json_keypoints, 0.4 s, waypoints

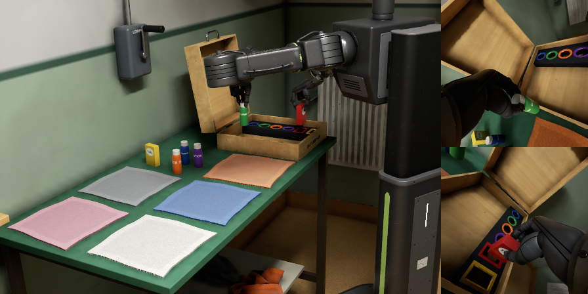R 466 -18 946, -1 0 -100, 88 47 -1, 17, tips 14 22 105, 20 52 106, 6 52 105, -9 36 47, -18 35 43. L 454 251 1013, 0 0 -100, -99 12 0, 17, tips 13 -23 104, 20 -53 106, 5 -53 105, -9 -35 47, -18 -35 43. Base. Camera -1177 1295 1532, 82 -47 -33, -51 -86 -4
{"right": {"points": [468.0, -18.3, 1065.8, 450.1, -26.8, 946.0, 482.8, -9.2, 945.6], "thumb": [13.5, 22.2, 104.8], "index": [20.2, 51.8, 105.7], "middle": [5.8, 52.2, 105.2], "ring": [-8.7, 36.3, 46.7], "little": [-18.3, 34.8, 42.8]}, "left": {"points": [454.0, 250.6, 1133.3, 435.7, 252.8, 1013.3, 472.6, 248.4, 1013.3], "thumb": [13.0, -23.1, 104.5], "index": [19.7, -52.6, 105.5], "middle": [5.4, -53.3, 105.0], "ring": [-8.8, -35.2, 47.4], "little": [-18.2, -34.8, 43.2]}, "base": [0.0, 0.0, 0.000]}

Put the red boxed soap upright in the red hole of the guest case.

{"right": {"points": [468.0, -17.9, 1046.5, 456.9, -22.7, 926.6, 476.8, -12.0, 926.5], "thumb": [14.6, 38.4, 100.5], "index": [19.0, 43.4, 103.4], "middle": [5.2, 45.0, 102.3], "ring": [-8.8, 36.5, 46.4], "little": [-18.0, 34.8, 42.9]}, "left": {"points": [453.7, 250.7, 1133.5, 442.7, 252.1, 1013.5, 465.1, 249.4, 1013.6], "thumb": [14.6, -38.2, 99.9], "index": [18.9, -44.1, 102.4], "middle": [5.1, -45.9, 102.1], "ring": [-8.9, -35.3, 47.2], "little": [-17.9, -34.8, 43.1]}, "base": [-0.2, 0.2, 0.000]}
